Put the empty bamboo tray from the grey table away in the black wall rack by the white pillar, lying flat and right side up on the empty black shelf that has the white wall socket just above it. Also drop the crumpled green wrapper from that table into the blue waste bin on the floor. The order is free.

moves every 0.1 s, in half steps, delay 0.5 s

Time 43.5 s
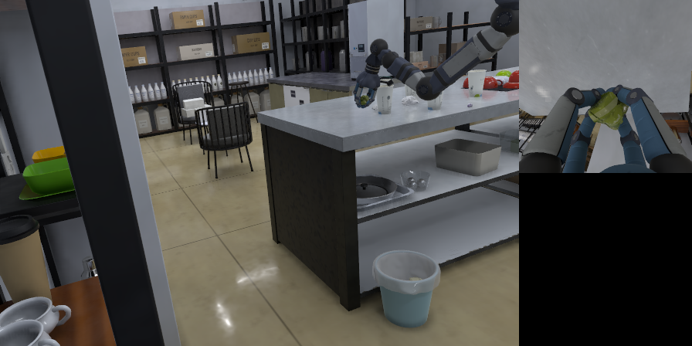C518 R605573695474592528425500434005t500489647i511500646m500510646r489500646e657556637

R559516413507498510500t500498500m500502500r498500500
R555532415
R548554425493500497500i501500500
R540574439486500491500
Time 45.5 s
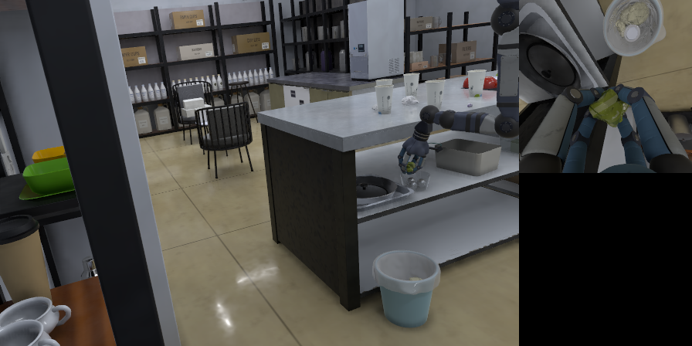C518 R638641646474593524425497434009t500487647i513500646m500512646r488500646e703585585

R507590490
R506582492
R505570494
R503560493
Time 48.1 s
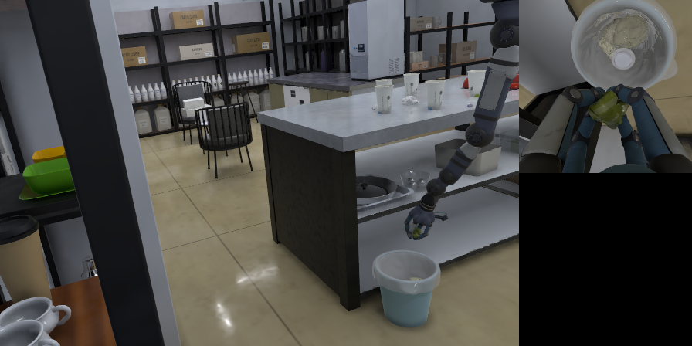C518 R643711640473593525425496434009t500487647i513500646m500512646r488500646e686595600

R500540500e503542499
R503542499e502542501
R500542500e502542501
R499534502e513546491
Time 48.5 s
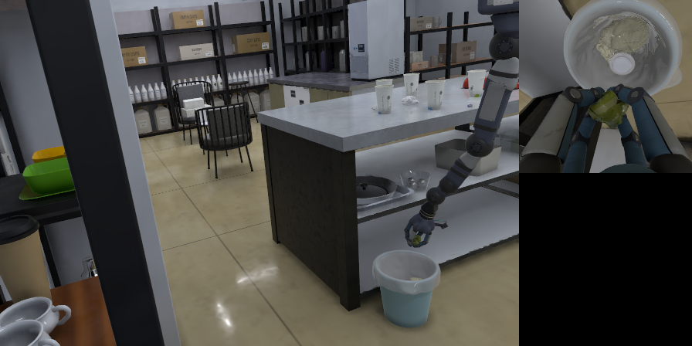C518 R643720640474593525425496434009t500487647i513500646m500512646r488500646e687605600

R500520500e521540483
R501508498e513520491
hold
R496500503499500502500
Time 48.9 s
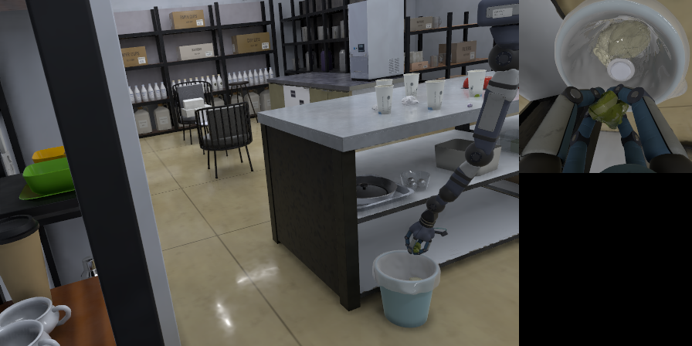C518 R643729640474593525425496434009t500487647i513500646m500512646r488500646e687613600

R499500502
hold
hold
hold
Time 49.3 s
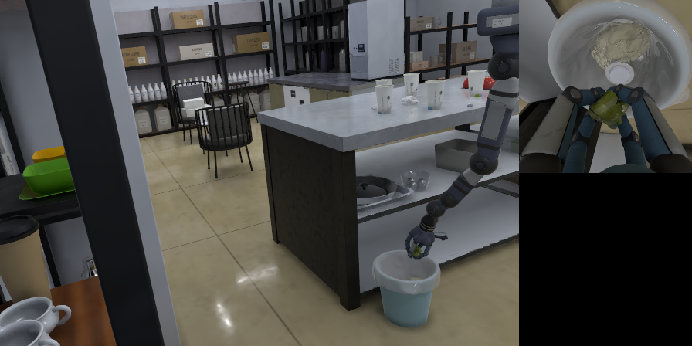C518 R643733639474593525425496434009t500487647i513500646m500512646r488500646e690621598

Rm500501500
Rt500496500i504500500m500504500r496500500
Rt500493500i507500500m500508500r492500500
Rt500490500i510500500m500510500r489500500
Rt500489500i512500500m500512500r488500500
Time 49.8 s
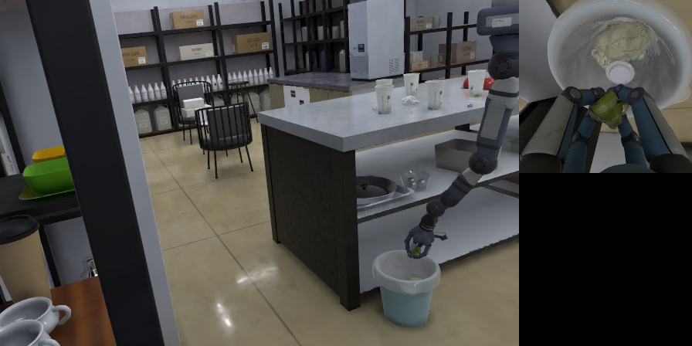C518 R643733640473593524425496434009t500487647i513500646m500512646r488500646e689621598

Rt500488500i513500500m500512500r488500500
Rt500488500i513500501m500513501r488500501
Rt500488500i513500501m500513501r488500501
Rt500489500i512500500m500513500r488500500
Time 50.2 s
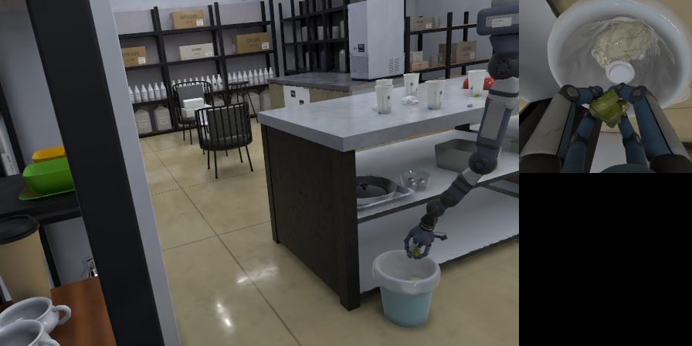C518 R643733640473593524425496434018t500483647i517500646m500517646r483500646e689621598

Rt500489500i512500500m500512500r487500500
Rt500489500i512500500m500512500r487500500
Rt500488500i512500500m500512500r487500500
Rt500488500i512500500m500512500r488500500
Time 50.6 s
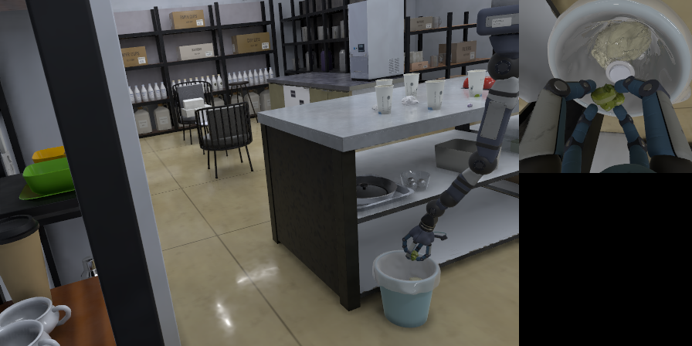C518 R643733640473593524425496434046t500469647i531500647m500530647r470500647e689621598

Rt500488500i512500500m500512500r488500500
Rt500489500i513500500m500512500r488500500
Rt500489500i513500500m500513500r488500500
Rt500489500i512500500m500513500r488500500
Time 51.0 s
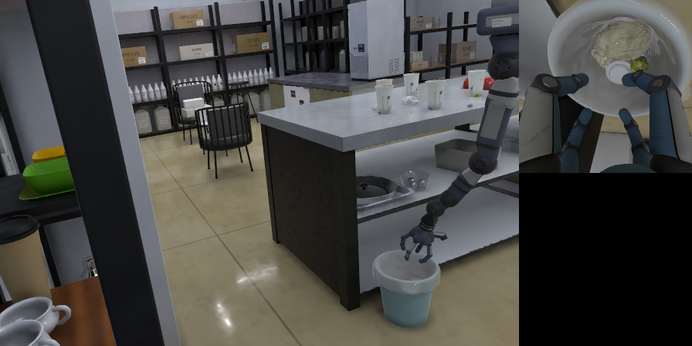C518 R643733640473593524425496434073t500455647i544500647m500544647r455500647e689621598

Rt500488500i512500500m500512500r488500500
Rt500488500i512500500m500512500r488500500
Rt500489500i512500500m500512500r488500500
Rt500489499i512500499m500512499r488500499
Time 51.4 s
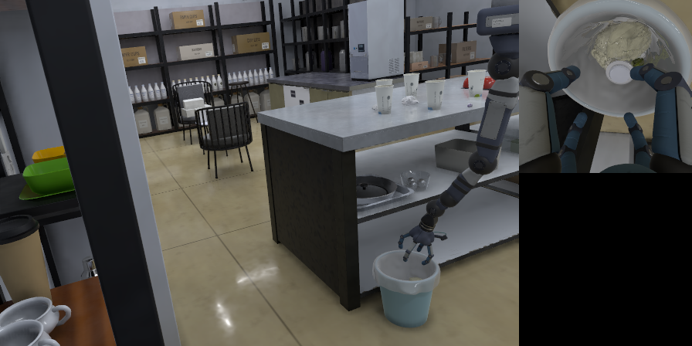C518 R643733640473593524425496434102t500441647i559500647m500558647r441500647e689621598

Rt500492500i511500499m500511499r489500499
hold
Rt500497500r496500500
Rt500498500
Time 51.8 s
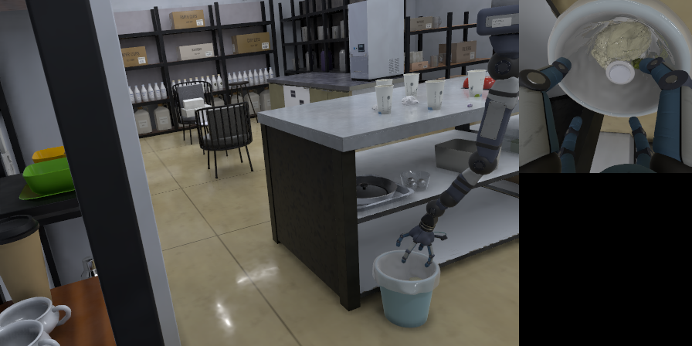C518 R643733640473593524425496434131t500426647i573500647m500573647r427500647e689621598

Rt500498500
hold
R502490496
R503476493
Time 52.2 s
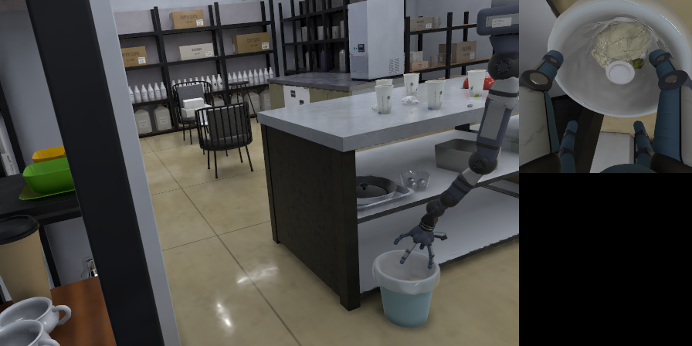C518 R643733640473593524425496434150t500416647i586500646m500586646r415500646e689621598

R507462486
R508446482
R508434477499498502500
R509428476
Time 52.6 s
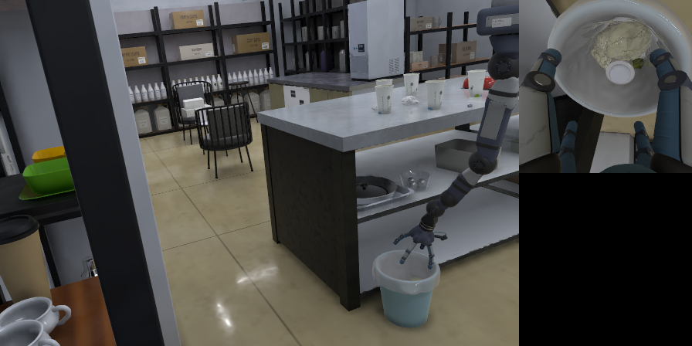C518 R643733640473593524425496434150t500414647i586500646m500586646r414500647e689621598

R509428476497500501500
R508434479
R506444483
R507454486499498502500
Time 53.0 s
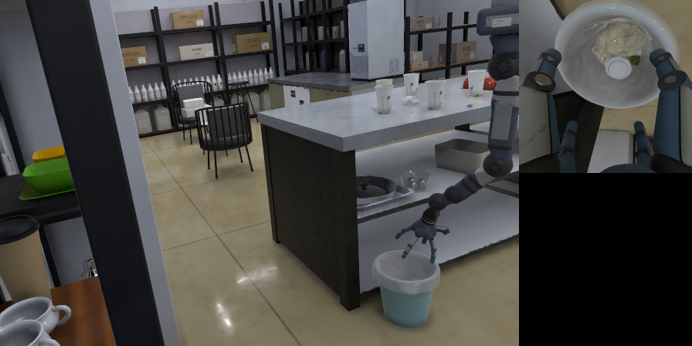C518 R644723637473593524425496434150t500414647i586500646m500586646r414500647e698622590

R506462487
R502470490
R501482494
hold
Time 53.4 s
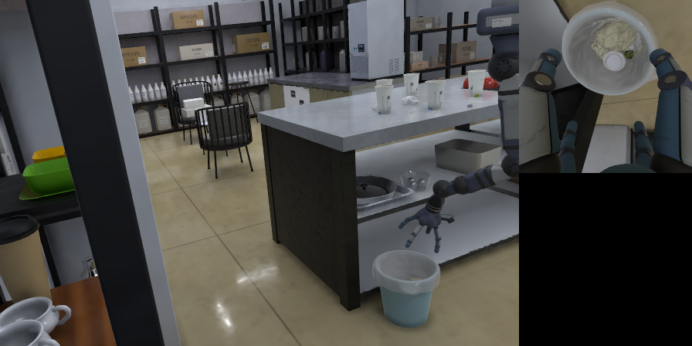C518 R646708632473593523426494433150t500414647i586500646m500586646r414500647e710621581

hold
R500500500
hold
hold
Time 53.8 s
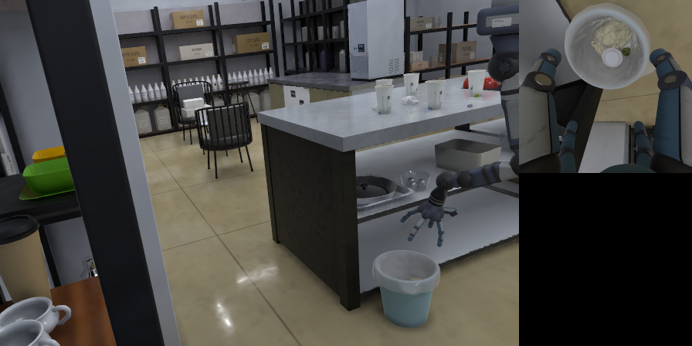C518 R647701629472593522426493433150t500414647i586500646m500586646r414500647e715619577

hold
hold
hold
hold
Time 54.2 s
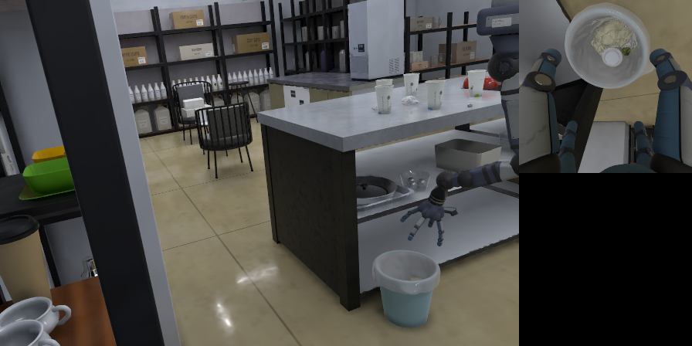C518 R647700629472593522426493433150t500414647i586500646m500586646r414500647e715619577

hold
hold
hold
hold
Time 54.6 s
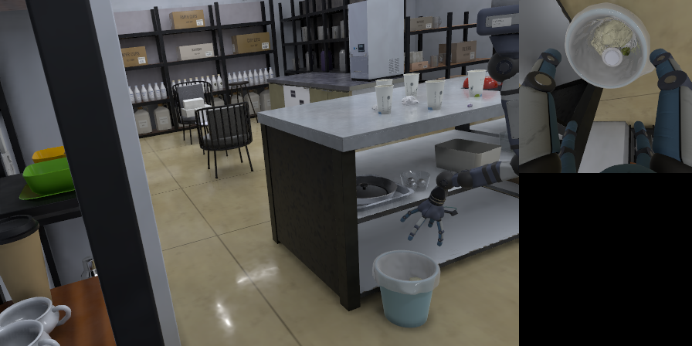C518 R647701629472593522426493433150t500414647i586500646m500586646r414500647e715619577

done
